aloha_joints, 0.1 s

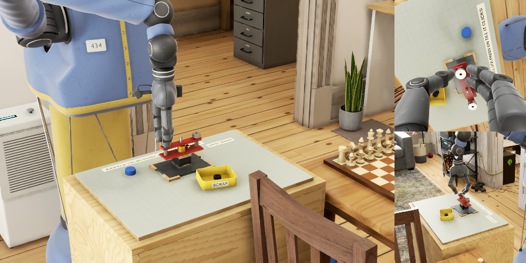R joints 123 23 -117 110 -69 24 12, 706 -55 121, 0 -1 -100, -95 31 0, 25, tips 0 -24 176, 15 23 178, -15 23 178. Torso joints 524. Camera 2249 -754 894, -81 42 -41, 47 88 -1
[2.147, 0.409, -2.034, 1.918, -1.201, 0.414, 0.206, 0.16, 0.000, -0.024, 0.176, 0.015, 0.023, 0.178, -0.015, 0.023, 0.178, 0.524]

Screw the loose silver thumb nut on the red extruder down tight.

[2.179, 0.394, -2.078, 1.923, -1.153, 0.428, -0.216, 0.16, 0.000, -0.024, 0.176, 0.015, 0.023, 0.178, -0.015, 0.024, 0.178, 0.524]
